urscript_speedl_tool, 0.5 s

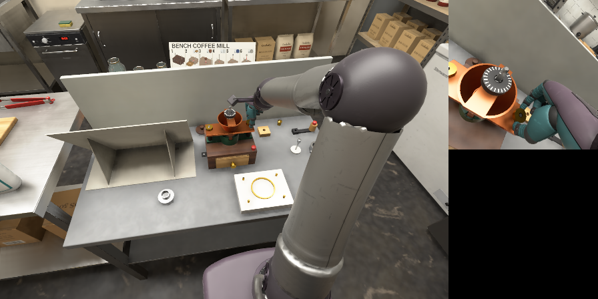R 98 552 602, 0 100 0, -14 0 99, 14, tips 15 26 124, 15 66 126, 6 44 74, -10 40 66, -21 39 59. Base. Head -9 50. Camera 1482, 0 77 64, 100 0 0

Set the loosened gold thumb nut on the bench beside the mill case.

speedl(in_tool([-0.001, 0.000, -0.018, 0.00, 0.00, 0.00]), a=5)
rq_move(255)
set_thumb([0.004, 0.038, -0.012])
set_index([0.006, -0.038, -0.013])
set_middle([0.000, 0.000, -0.010])
set_ring([0.000, 0.001, -0.009])
set_little([0.002, 0.000, -0.006])
set_base([0.000, 0.000, 0.000])
set_head([0.00, 0.00])
